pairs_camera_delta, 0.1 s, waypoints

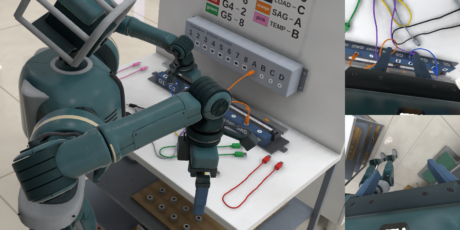R 46 141 1005, -8 82 56, 5 57 -82, 110. L 55 -77 1806, 12 69 71, -70 -45 55, 50. Base. Camera 1090, 8 -82 -56

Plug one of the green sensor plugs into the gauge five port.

R: position x=+0 y=+0 z=+0 | L: position x=+3 y=+0 z=+5 rotation rx=-1.1 ry=-4.3 rz=-2.8 grip=-16 | base forward=+0 left=+0 turn_left=+0.0
